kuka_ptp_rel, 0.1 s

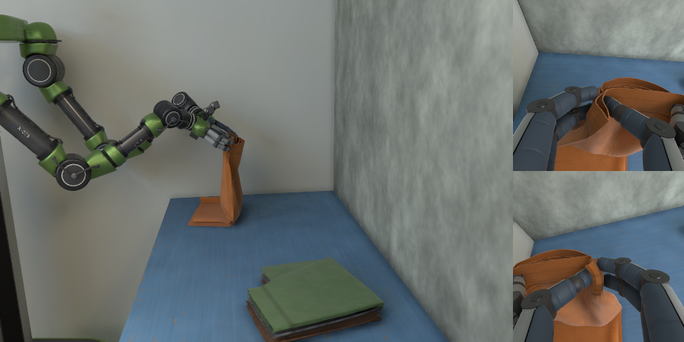R joints -26 32 91 21 -58 97, 754 97 1090, 83 3 -55, -1 -100 -7, 2, tips 0 -11 142, 12 7 143, -12 10 144. L joints 8 26 102 51 -79 74, 756 209 1091, 83 -5 -55, -1 -100 7, 1, tips 0 10 142, 12 -8 144, -12 -9 144. Torso joints 613. Base. Camera 929 -1550 1408, -5 97 -24, 100 4 -3

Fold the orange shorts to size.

R: PTP_REL {A1 0.63, A2 0.76, A3 -2.69, A4 1.86, A5 2.04, A6 -2.43}
R: GRIP(0.0)
L: PTP_REL {A1 -0.17, A2 0.72, A3 -2.74, A4 0.51, A5 1.81, A6 -2.10}
L: GRIP(0.3)
